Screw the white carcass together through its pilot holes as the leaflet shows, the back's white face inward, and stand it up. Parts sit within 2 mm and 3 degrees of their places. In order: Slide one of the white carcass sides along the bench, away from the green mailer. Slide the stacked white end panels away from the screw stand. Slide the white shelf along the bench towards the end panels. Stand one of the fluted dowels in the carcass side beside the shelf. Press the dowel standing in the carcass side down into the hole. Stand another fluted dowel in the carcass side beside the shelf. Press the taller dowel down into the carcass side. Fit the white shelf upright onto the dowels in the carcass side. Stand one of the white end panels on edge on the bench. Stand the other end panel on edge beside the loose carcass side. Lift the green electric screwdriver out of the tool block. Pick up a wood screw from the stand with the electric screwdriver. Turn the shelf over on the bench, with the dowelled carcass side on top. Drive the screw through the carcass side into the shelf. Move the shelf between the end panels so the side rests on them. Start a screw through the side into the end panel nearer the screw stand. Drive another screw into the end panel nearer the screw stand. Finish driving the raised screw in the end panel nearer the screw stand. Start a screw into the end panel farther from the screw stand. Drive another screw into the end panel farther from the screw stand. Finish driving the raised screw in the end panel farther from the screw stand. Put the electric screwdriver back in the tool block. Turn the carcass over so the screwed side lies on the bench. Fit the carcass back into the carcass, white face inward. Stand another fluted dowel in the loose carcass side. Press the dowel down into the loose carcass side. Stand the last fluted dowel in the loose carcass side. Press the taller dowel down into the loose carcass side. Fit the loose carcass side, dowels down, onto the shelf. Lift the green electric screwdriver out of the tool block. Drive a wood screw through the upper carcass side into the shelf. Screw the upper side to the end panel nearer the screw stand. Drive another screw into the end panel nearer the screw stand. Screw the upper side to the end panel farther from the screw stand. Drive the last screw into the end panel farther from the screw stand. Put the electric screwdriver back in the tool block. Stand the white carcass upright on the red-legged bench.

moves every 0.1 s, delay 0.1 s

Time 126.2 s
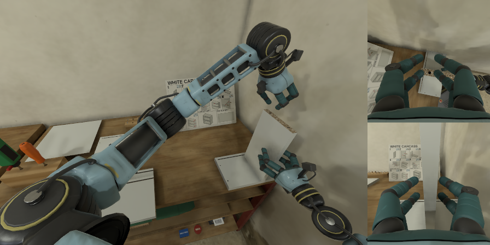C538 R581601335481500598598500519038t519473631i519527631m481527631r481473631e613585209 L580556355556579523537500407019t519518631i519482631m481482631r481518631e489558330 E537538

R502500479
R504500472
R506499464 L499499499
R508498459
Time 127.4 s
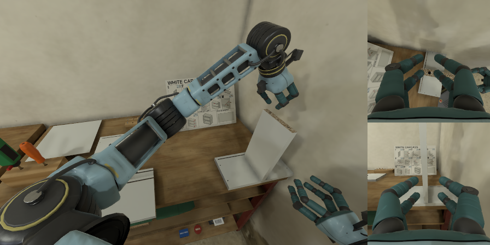C538 R592600303481500598598500519038t519473631i519527631m481527631r481473631e615574179 L580556355556579523537500407019t519518631i519482631m481482631r481518631e489558330 E537538

R504499489
hold
hold
hold
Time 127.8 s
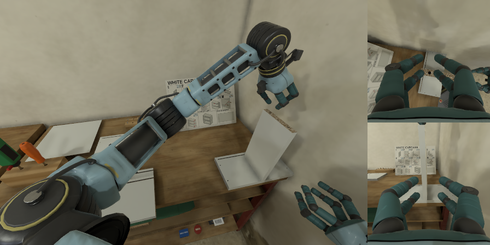C538 R593600300481500598598500519038t519473631i519527631m481527631r481473631e614571175 L581556355556579523537500407019t519518631i519482631m481482631r481518631e489558330 E537538

hold
hold
hold
R499500500
R499501501
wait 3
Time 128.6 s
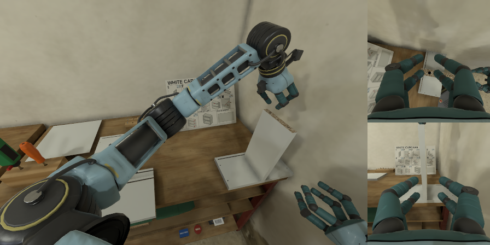C538 R594600300481500598598500519038t519473631i519527631m481527631r481473631e614571176 L581556355556579523537500407019t519518631i519482631m481482631r481518631e489558330 E537538

hold
B499500502
B496501508
R498499499 B492502517
B488504527
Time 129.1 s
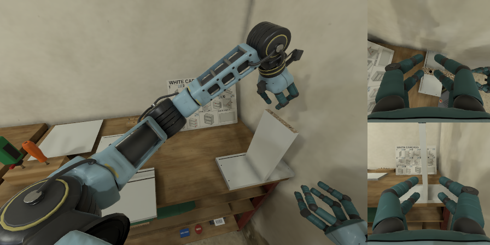C538 R593601300481500598598500519038t519473631i519527631m481527631r481473631e614571175 L580556355556579523537500407019t519518631i519482631m481482631r481518631e489558330 E537538

B484505536
B480506545
B476506553
B473507561
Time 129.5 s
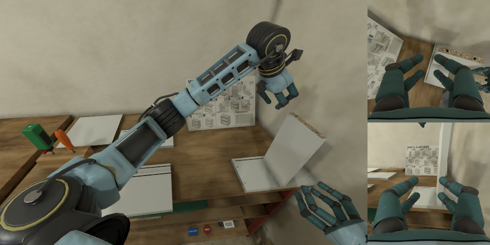C538 R593600300481500598598500519038t519473631i519527631m481527631r481473631e614571174 L580556355556579523538500407019t519518631i519482631m481482631r481518631e492558331 E537538

B470508567
B467508573
B465508577
B463508581
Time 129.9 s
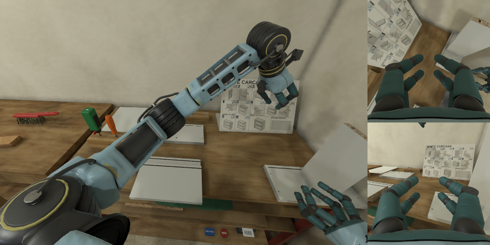C538 R593600300481500598598500519038t519473631i519527631m481527631r481473631e614571173 L580556355556579523537500407019t519518631i519482631m481482631r481518631e493558331 E537538

B462509584
B461509587
B461509587
B461509586
